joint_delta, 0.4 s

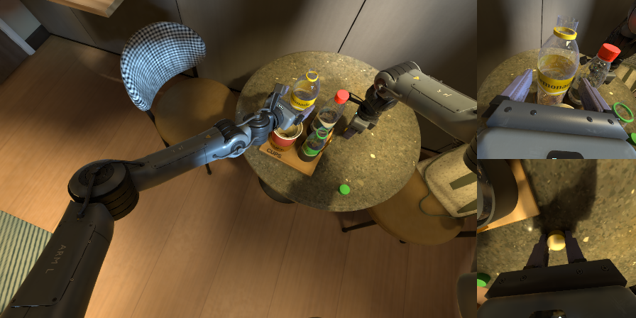R joints 78 48 -110 55 -63 9 -124, 537 -496 804, -1 -1 -100, 71 -71 0, 34. L joints 66 1 -97 69 2 -17 -106, 598 -262 974, 55 -78 -31, -82 -58 0, 91. Torso joints 434. Base. Camera 215 -9 1541, 36 -6 -93, -17 -99 0

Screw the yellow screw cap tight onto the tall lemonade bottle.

R500500500500500500500491 L489402499332503570498497 B500500500
